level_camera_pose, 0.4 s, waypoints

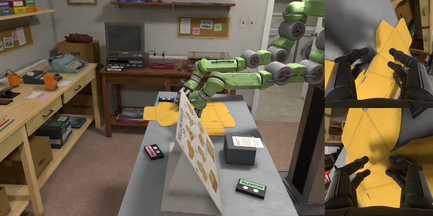R 117 611 1463, -48 80 -38, 47 59 66, 44, tips 18 -30 146, 18 30 146, -18 24 145, -18 -30 146. L 121 575 1253, -49 79 36, -48 -59 64, 45, tips 18 31 146, 18 -31 146, -18 -32 146, -18 31 146. Base. Camera 1522, 0 40 92, 100 -1 0
R529653616452580462547559566044t500500500i500500500m500500500r500500500 L530644563451579536452441564045t500500500i500500500m500500500r500500500 B500500500

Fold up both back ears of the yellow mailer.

R529655616452579462547559566046i500501500m500519504 L530641574451579536452441564045m500502500
